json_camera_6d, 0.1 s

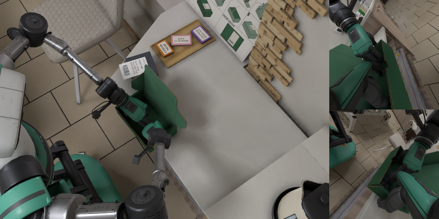R -27 125 1372, 33 40 85, -60 -61 52, 36, tips 15 24 124, 24 77 125, 5 74 125, -10 40 66, -21 39 60. L -97 41 1427, 20 26 94, -79 -53 31, 71, tips 11 -6 124, 22 -96 125, 6 -88 125, -10 -41 61, -21 -40 55. Base. Camera 2041, -5 -42 -90
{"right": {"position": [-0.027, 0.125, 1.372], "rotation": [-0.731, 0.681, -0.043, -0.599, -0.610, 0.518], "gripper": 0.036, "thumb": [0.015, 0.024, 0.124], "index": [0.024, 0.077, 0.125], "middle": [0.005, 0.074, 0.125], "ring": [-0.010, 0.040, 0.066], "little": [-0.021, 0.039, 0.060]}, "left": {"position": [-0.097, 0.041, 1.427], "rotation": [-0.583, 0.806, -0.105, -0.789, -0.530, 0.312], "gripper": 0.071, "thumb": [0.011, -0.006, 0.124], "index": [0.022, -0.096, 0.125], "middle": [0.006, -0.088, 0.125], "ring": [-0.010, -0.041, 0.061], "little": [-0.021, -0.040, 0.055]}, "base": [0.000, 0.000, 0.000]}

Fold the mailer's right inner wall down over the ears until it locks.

{"right": {"position": [-0.027, 0.124, 1.374], "rotation": [-0.727, 0.685, -0.050, -0.602, -0.601, 0.525], "gripper": 0.035, "thumb": [0.015, 0.027, 0.124], "index": [0.024, 0.077, 0.125], "middle": [0.006, 0.079, 0.125], "ring": [-0.010, 0.040, 0.065], "little": [-0.021, 0.039, 0.059]}, "left": {"position": [-0.098, 0.045, 1.439], "rotation": [-0.586, 0.803, -0.111, -0.791, -0.537, 0.292], "gripper": 0.068, "thumb": [0.015, -0.007, 0.125], "index": [0.024, -0.091, 0.125], "middle": [0.006, -0.088, 0.125], "ring": [-0.010, -0.040, 0.063], "little": [-0.021, -0.039, 0.057]}, "base": [0.000, 0.000, 0.000]}
